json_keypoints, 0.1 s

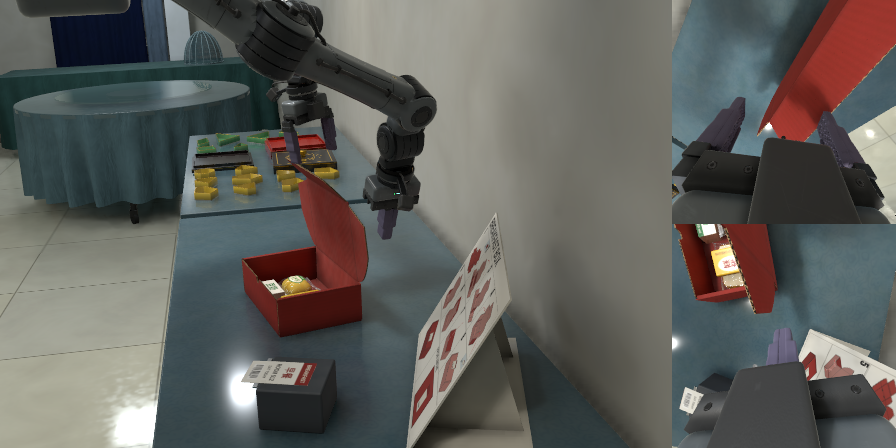R 520 -137 1011, -5 37 -93, 99 13 0, 0. L 446 153 1118, 13 2 -99, -88 -46 -12, 94. Base. Camera 107 -1515 1479, 21 93 -30, 97 -24 -4
{"right": {"points": [525.7, -181.3, 1122.2, 509.9, -138.2, 1010.9, 529.7, -135.5, 1010.9]}, "left": {"points": [429.9, 151.6, 1237.1, 395.7, 127.1, 1111.1, 495.8, 179.8, 1125.3]}, "base": [0.0, 0.0, 0.000]}

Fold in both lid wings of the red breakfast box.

{"right": {"points": [525.6, -181.9, 1122.7, 509.8, -138.8, 1011.3, 529.7, -136.1, 1011.3]}, "left": {"points": [431.5, 152.1, 1211.8, 391.8, 126.6, 1087.6, 492.4, 179.4, 1096.9]}, "base": [0.1, 0.0, 0.000]}
